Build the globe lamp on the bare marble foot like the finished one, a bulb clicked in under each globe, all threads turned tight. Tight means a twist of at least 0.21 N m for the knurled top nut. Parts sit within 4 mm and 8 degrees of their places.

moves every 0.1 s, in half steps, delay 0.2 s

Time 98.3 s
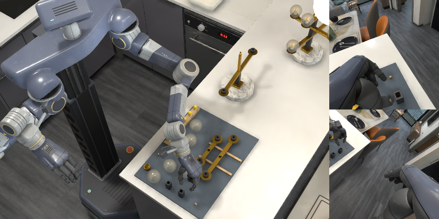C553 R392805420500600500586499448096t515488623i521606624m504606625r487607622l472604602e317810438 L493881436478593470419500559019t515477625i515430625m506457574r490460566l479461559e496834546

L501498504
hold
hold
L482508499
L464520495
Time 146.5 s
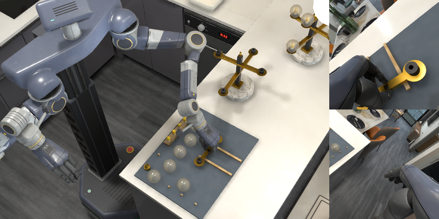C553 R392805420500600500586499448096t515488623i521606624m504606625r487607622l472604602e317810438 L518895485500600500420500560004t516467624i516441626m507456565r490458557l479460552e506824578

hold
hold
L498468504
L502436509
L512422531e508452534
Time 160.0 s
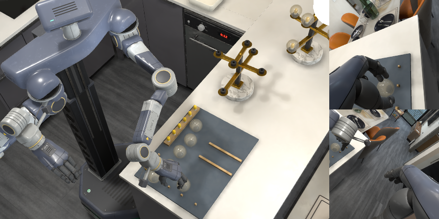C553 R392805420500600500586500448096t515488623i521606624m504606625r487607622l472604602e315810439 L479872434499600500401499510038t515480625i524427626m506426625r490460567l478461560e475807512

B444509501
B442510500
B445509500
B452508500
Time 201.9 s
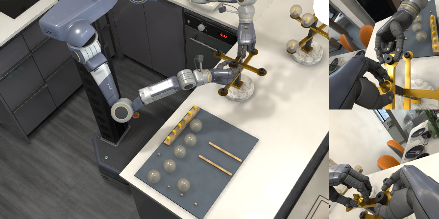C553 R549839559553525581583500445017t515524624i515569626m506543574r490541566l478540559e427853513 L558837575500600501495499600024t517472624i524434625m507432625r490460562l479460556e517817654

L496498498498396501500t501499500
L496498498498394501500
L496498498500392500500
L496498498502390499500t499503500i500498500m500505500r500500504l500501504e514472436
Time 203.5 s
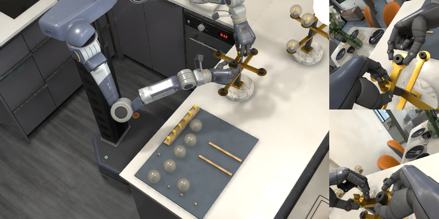C553 R549839559553525581583500445017t515524624i515569626m506543574r490541566l478540559e427852513 L558838576499600501471499596019t517469623i524435625m505435624r490460559l479460554e515821659

L498498497499510498500i500499500m500498500e502492496
L494498499502432499500
L494498505499398498500t500498499m500500499
L494498502499394498500
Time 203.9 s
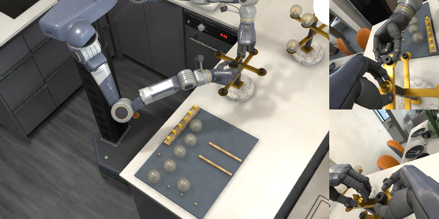C553 R549839558553525581583500445017t515524624i515569626m506543574r490541566l478540559e427853513 L558838575499600501502499600023t516472624i524434625m505434625r490460561l479460555e517817653

L496498498499396498500t501498499
L498498497500396500500m500501500e505486491
L499500498500394500500i500501499
L497498500500390500500t499502501i500501500m501499501r500500505l500501505
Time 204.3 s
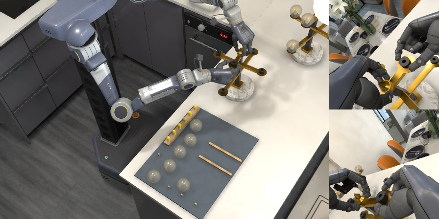C553 R548839559553525581583500445017t515524624i515569626m506543574r490541566l478540559e427853513 L557838575499600500424499566022t516470623i524433625m505433624r490460561l479460555e515820660

L494498499499390498500t500495500i500503500m501501500r500499504l500500503e513472425
L496498498499400498500t501487497i499506499m500505499r500499500l500499500
L497498500500472500500t501484495i499508498m500506498r500500497l501499497
L498498501501556502500t501492498i499505499m500503499r500500497
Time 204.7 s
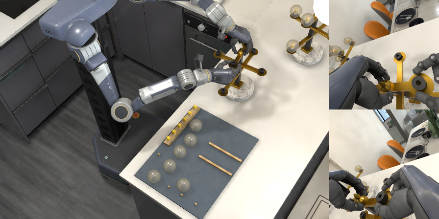C553 R549839559553525581583500445017t515524624i515569626m506543574r490541566l478540559e427852513 L557838575500600499400500501021t516470624i524435625m506434624r490460564l478461558e517817650

L498498504500600500500t501491498i499506499m500505499r500500497l501499498e492520575
L498498504500610500500r500500497l500500498
L500498503500608500500t500489497i499507498m500505498l500500498
L500500500498606501500t499486495i499509497m500507497r499499497l500500498
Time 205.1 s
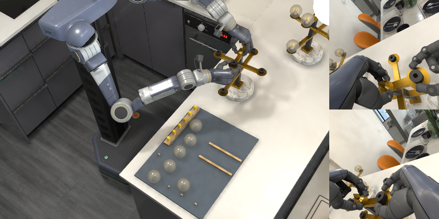C553 R548839559553525581583500445017t515524624i515569626m506543574r490541566l478540559e427853513 L557838575500600500408500540018t517469624i524436625m506435625r491460560l479460555e517818654

L500500500498604501500t499485495l500499498e498502504
L500498500498604501500t499487496i499507498m500505498
L499498498500606500500t500494498i499503499m500502499r501500500
L499498498499606498500t501500500i500499500m500499500r501501501l500501501
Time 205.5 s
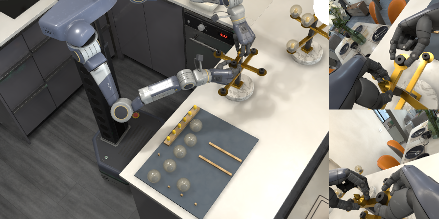C553 R549839559553525581583500445017t515524624i515569626m506543574r490541566l478540559e427852513 L557838576499600501463499593017t516469624i524437625m506436624r490459557l478459552e515821660

L498498497497544500500t500502500i500498500m500498500
L496498498498458501500t499502500i500498500m500497500e495512526
L494498502500408500500m500499500
L492500503500396500500e487530535
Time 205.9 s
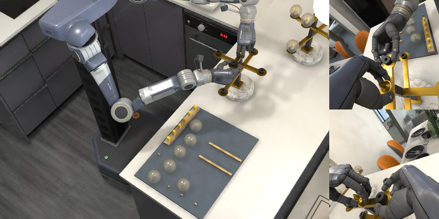C553 R549839559553525581583500445017t515524624i515569626m506543574r490541566l478540559e427852513 L558838575499600500508500600023t518472624i524435625m506434624r491460558l478460553e517817652

L496498501500396500500e492524506
L496498498500394500500
L496500495500394500500
L498498497500392500500e512480453
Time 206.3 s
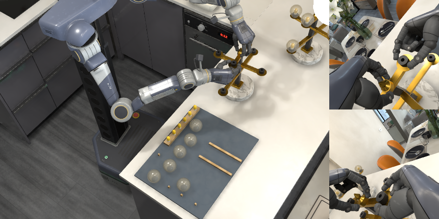C553 R548839559553525581583500445017t515524624i515569626m506543574r490541566l478540559e427853513 L557837576499600500437500578024t517472624i524433625m506433624r491460558l478460553e515822660

L496498498500390500500t498497500i500504500m500503501r499500508l501501507e515464438
L496498501500390500500
L496498501502438499500i499499500m500499500
L497498500503526500500t501495499i499501499m500501499r500499501l500500501e499502518
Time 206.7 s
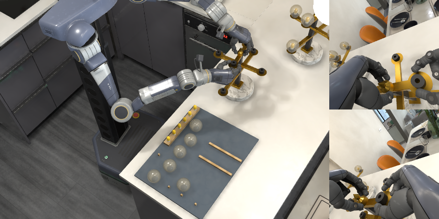C553 R549839559553525581583500445017t515524624i515569626m506543574r490541566l478540559e427852513 L557838575500600499400500508022t515471624i524435625m506434625r490460563l479461557e517818651

L497500502501588502500t503489497i499505499m500505498r500500497l500500498
L498500504498608501500t503489497i499506499e489522571
L498498504500608500500t501489497i499506499m500506498r500500497l501500497
L498498501500606500500t500488497i499508498m500507498r500500497
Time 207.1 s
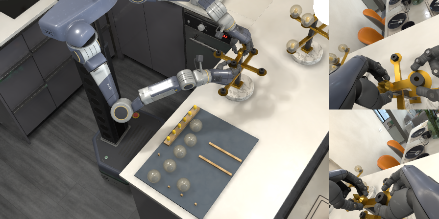C553 R548839559553525581583500445017t515524624i515569626m506543574r490541566l478540559e427853513 L557838575499600500405500532020t516469624i524435625m506434625r490460564l479461558e517818652

L499498498500604500500t500486495i499509497m500508497l501499497
L499500498498604501500t500485495r500500497
L497498500498606501500t500483494i499510497m500508497l500500498e510480467
L497498500500608500500t500483495i499509498r500499497l500500498
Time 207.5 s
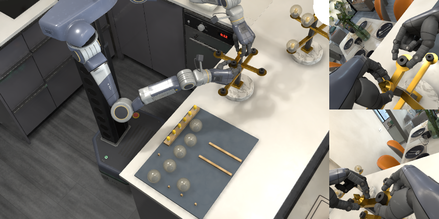C553 R549839559553525581583500445017t515524624i515569626m506543574r490541566l478540559e427853513 L558838575499600501456499590019t517469624i524436625m506436625r490460561l479460555e515821660

L497498500499592498500
L496498498499552498500
Lr500499498l500499498
hold
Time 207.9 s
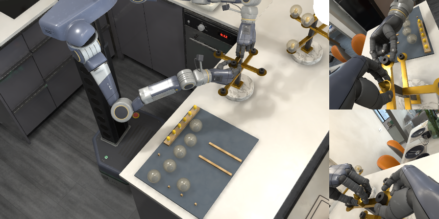C553 R549839559553525581583500445017t515524624i515569626m506543574r490541566l478540559e427852513 L558838575499600500524500597018t516469624i524436625m506436625r490459558l479460553e517816651

hold
L497498500t500489497i499505499m500504499
L497496500500492500500t500498500i500501500m500501500r500500501l500500501
L497498500500454500500t500501500i500499500m500499500
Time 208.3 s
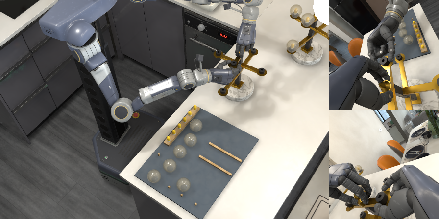C553 R549839559553525581583500445017t515524624i515569626m506543574r490541566l478540559e427852513 L558838575499600500527500596018t516470624i524436625m506436625r490458556l478459551e518815649

L496498501502412499500t500502500i500498500m500498500e488532560
L494498502500396500500t500502500i500497500m500497500
L493498500499396498500e488528527
L496498498500396500500
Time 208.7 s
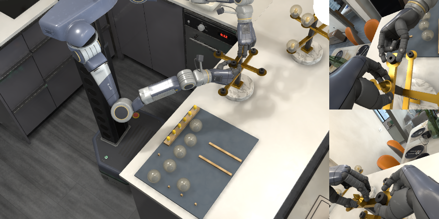C553 R549839559553525581583500445017t515524624i515569626m506543574r490541566l478540559e427853513 L558838576499600501484499599023t515473624i524434626m506434625r490459557l478459552e516819656

L498498497500394500500i500499500
L497500500500392500500
L496498498499392498500t499497500i499504500m500502500r500501507l501502506
L496498498500390500500t499495500i499506500m500504500r500501509l501502508e514468429
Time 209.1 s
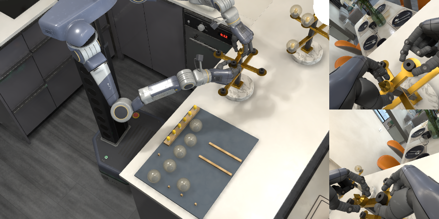C553 R549839559553525581583500445017t515524624i515569626m506543574r490541566l478540559e427852513 L557838575499600500413499550026t516473624i524432626m506433625r490459557l478459552e515821657

L497498500500396500500t500495500i500506500m500504500
L498496501502462499500t500495500i500501500m500499500l500500502
L497498502502550499500t501494499i499504499m500502499e499504541
L496500505501598502500t501488496i499507497m500506497r500500497l500500498
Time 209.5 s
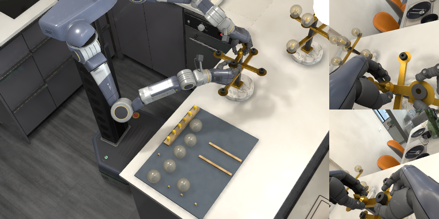C553 R549839558553525581583500445017t515524624i515569626m506543574r490541566l478540559e427852513 L557837575500600499401500489020t515470625i524436626m506434626r491460566l479461560e517817645

L499500508498608501500t501483494i499509497m500510497l501500497
L501498504498608501500i498510497m500510497r500500497
L502498503500608500500i498509497r499500497l501499497
L501498502499606498500t498484494e499500508
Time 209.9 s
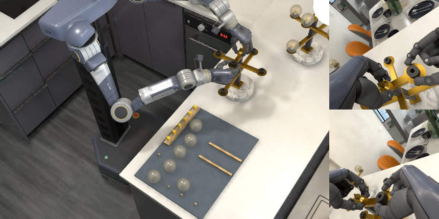C553 R548839559553525581583500445017t515524624i515569626m506543574r490541566l478540559e427853513 L557838575499600500416499555016t517468624i524438625m506435625r491460563l479461557e516820656

L501498502497604500500m500507497r500500498
L502498503498606501500t499492498i499503499m500503499r500500499
L503498500498610501500t501500500i500499500m500499500r500500501l500501501
L502496499497554500500t500502500i500498500m500499500
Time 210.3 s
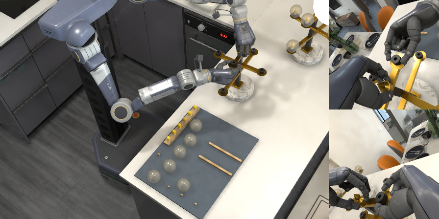C553 R548839559553525581583500445017t515524624i515569626m506543574r490541566l478540559e427853513 L557838576499600501489498599017t517469624i524438625m506435625r490460560l479460555e516820656

L500496500497466500500t499503500i500498500m500497500e495510524
L497498502499410498500t498502500i500496500m500496500
L495498504499396498500t498502500m500498500
L496498501497396500500
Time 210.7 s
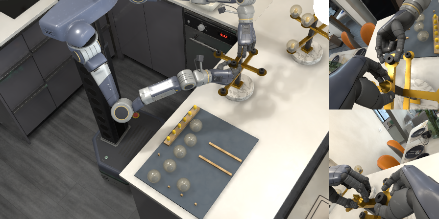C553 R549839558553525581583500445017t515524624i515569626m506543574r490541566l478540559e427853513 L558838575499600501491499600023t518472624i524435625m506433625r490460562l479461556e517818654

L496498498498396501500t500501500e501494502
L498498497500394500500t500501500i500499500r500500501
L498498497500392500500t499501500r500500502l500500502
L495498496500392500500t498495500i500504500m500504500r500500504l500500504e515470431
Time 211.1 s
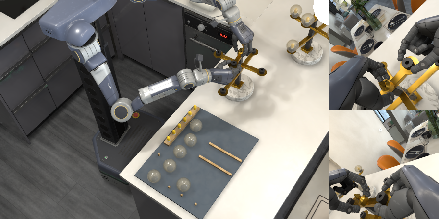C553 R549839559553525581583500445017t515524624i515569626m506543574r490541566l478540559e427853513 L557838576499600500424499565026t517474625i524433625m506432625r490460562l479461556e515821660

L496498498500390500500
L497496500502430499500t499495500i500505500m500501500
L496498501500516500500t500500499i500505500m500499500
L497500502501584502500t501493498i499502499m500503499l500500499e494516565
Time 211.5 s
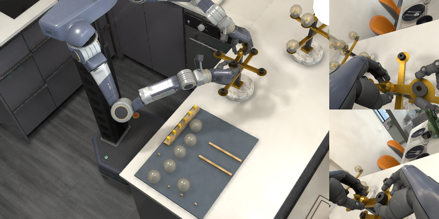C553 R549839559553525581583500445017t515524624i515569626m506543574r490541566l478540559e427853513 L557837575500600499400500493021t515471625i524435625m506434625r490460566l479461560e517816648

L496500505501608502500t502487496i499505498m500508497r500500497l501500498
L498498504500608500500t501481495i498508497m499510497l501500497
L498498501498606501500t500483495i498511497r500500497e489516539
L498498501498606501500t498484495r500500497l501500497
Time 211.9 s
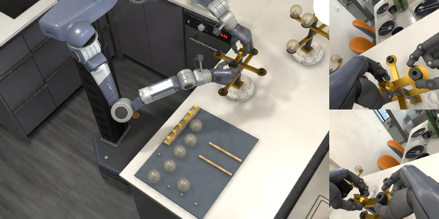C553 R549839559553525581583500445017t515524624i515569626m506543574r490541566l478540559e427853513 L557838575499600500412499548019t517469624i524435625m506435625r490460564l479461558e516818656

L500498500500606500500r500500497
L500498500498606501500i499509497r500500497l501499498
L500498500498608501500t497484495m501508497r500500497l500500498
L499498498497596500500
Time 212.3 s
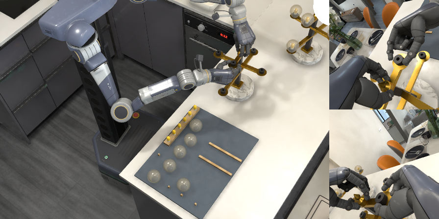C553 R549839559553525581583500445017t515524624i515569626m506543574r490541566l478540559e427853513 L557838576499600501472499596017t518468624i524437625m505436625r490460560l479461555e515820660

L499498498497556500500t495484495r500499498l500499498
hold
hold
Lt494484494i498507498m500507497r499499499l500499499
